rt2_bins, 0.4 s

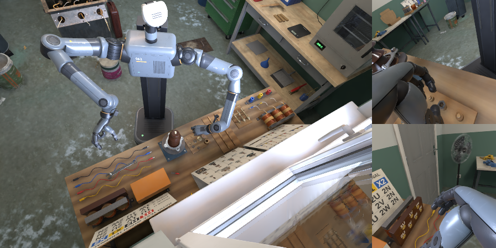R 578 -213 325, 55 34 -76, 52 -86 -1, 72, tips 17 2 124, 28 91 125, 6 91 124, -13 40 66. L 378 337 59, -14 0 -99, 5 100 -1, 12, tips 18 -26 107, 26 -66 109, 6 -44 75, -13 -40 67. Base. Camera 987 66 1344, -46 13 -88, 4 99 12

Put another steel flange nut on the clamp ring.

0 128 128 128 128 128 128 64 128 128 128 128 128 128 128 128 128 128 128 128 128 125 110 128 130 136 222 128 128 128 128 128 128 128 128 128 128 128 128 128 128 128
